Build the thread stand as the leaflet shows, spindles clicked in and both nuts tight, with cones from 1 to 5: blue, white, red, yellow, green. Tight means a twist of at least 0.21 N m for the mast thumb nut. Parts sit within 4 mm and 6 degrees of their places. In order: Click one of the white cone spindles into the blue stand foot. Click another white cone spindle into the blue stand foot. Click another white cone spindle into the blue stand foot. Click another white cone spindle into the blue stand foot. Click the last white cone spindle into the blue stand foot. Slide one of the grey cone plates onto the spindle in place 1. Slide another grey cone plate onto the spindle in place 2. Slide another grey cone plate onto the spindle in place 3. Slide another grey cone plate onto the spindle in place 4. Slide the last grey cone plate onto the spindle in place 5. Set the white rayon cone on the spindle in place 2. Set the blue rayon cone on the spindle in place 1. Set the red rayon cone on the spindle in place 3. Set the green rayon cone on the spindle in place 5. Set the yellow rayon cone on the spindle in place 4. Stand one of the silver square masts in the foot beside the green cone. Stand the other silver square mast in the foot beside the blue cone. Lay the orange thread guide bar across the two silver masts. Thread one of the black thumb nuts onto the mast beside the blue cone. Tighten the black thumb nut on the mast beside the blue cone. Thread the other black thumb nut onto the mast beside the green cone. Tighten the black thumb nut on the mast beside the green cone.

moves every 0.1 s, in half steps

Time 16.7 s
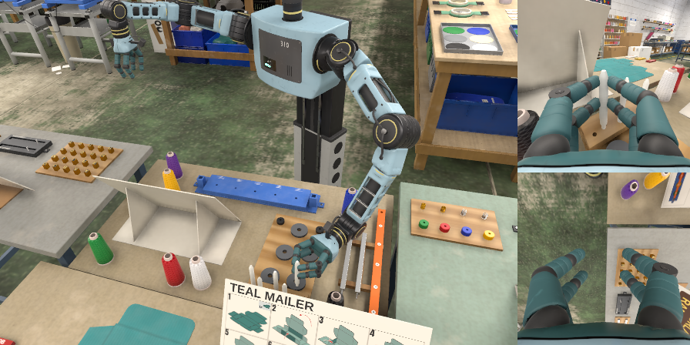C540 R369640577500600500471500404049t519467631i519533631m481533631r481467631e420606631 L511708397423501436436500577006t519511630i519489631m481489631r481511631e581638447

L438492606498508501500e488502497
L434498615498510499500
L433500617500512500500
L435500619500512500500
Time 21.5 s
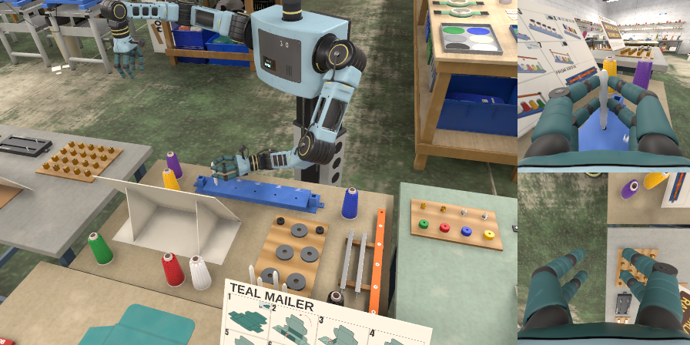C540 R369640578500600500471500404049t519467631i519533631m481533631r481467631e420606631 L443718516401500483483501599006t519511630i519489631m481489631r481511630e533670477

L504498499
L502498499
hold
hold
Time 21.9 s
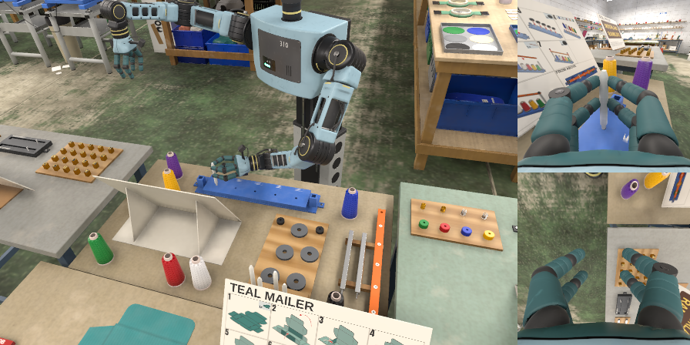C540 R369641577500600500471500404049t519467631i519533631m481533631r481467631e420606631 L443718516401501484484501599006t519511630i519489631m481489631r481511631e533670477

hold
hold
hold
L504498501
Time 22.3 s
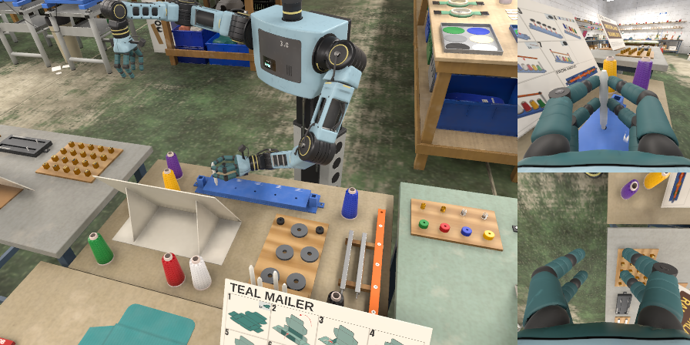C540 R369640577500600500471500404049t519467631i519533631m481533631r481467631e420606631 L443718516401501483483501599006t519511630i519489631m481489631r481511631e534670476

hold
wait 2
L504502499
L504506499
L502510499
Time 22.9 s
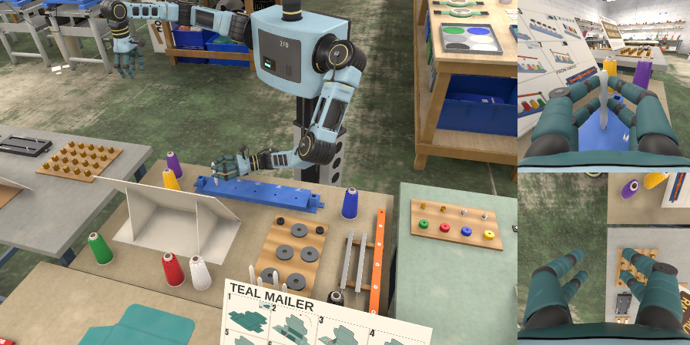C540 R369640577500600500471500404049t519467631i519533631m481533631r481467631e420606631 L444718516401501483483501599006t519511630i519489631m481489631r481511631e534670477

L502498501
hold
L502498499
hold
